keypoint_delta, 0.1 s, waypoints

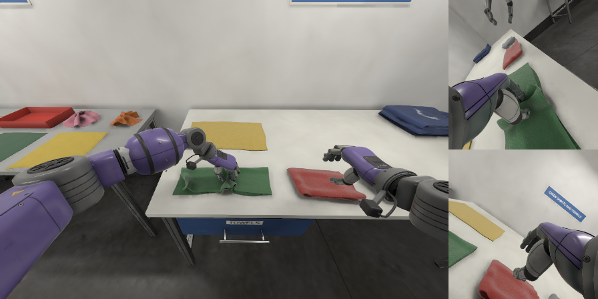R 311 323 296, 0 87 50, 0 -50 87, 46, tips 15 17 124, 21 78 125, 4 77 125, -13 77 122. L 8 468 376, 2 100 5, -100 2 -3, 13, tips 17 -38 122, 21 -65 125, 4 -65 124, -12 -63 122. Base. Head 0 40. Camera 1288, 0 65 76, 100 0 0

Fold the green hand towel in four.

R499501499501502499501496506t500500500i500499500m500499500r500499500 L501490500510500500485500500t501486495i500511497m500504499r500502500 B500499500 E502500
